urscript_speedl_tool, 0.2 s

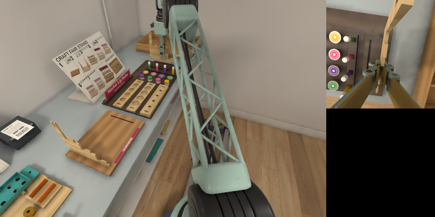R -1 549 1147, 0 100 0, 38 0 92, 5. Base. Head -38 44. Camera 1443, 0 70 72, 100 0 0

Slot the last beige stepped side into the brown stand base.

speedl(in_tool([-0.004, -0.155, -0.110, 0.00, 0.00, 0.00]), a=5)
rq_move(255)
set_base([0.000, 0.000, 0.00])
set_head([0.00, 0.00])
